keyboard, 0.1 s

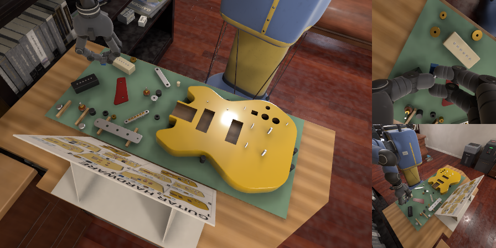R -236 627 629, 0 100 -1, 100 0 10, 0, tips 0 -10 158, 15 10 161, -15 2 157. Base. Camera 716, 6 85 52, 100 -8 0

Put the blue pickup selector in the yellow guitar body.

> d24 r3 s8 q3
